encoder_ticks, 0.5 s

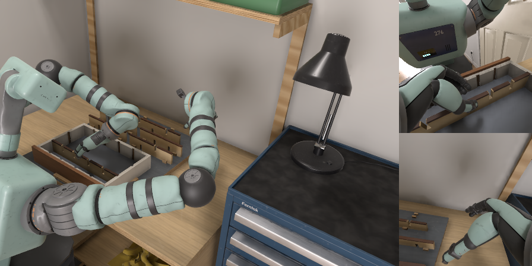R joints 111 82 -68 95 -109 68 -128, 670 -228 214, 13 53 -84, 97 -26 -1, 81, tips 13 -10 103, 18 89 104, 3 90 105. L joints 136 29 -104 88 -80 134 38, 408 49 99, 0 57 -82, 100 2 1, 22, tips 12 -22 104, 18 -57 105, 4 -57 105. Torso joints 89. Base. Camera -238 -817 839, 72 46 -52, 58 -81 8
3313,2986,1274,3130,803,2824,587,81,13,-10,103,18,89,104,3,90,105,3600,2372,860,3045,1143,3573,2483,22,12,-22,104,18,-57,105,4,-57,105,89,0,0,2048

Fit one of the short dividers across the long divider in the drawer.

3313,2986,1274,3129,802,2825,588,81,13,-10,103,18,89,104,3,90,105,3713,2298,788,3005,1026,3684,2156,23,12,-22,104,17,-57,105,4,-57,105,89,0,0,2048
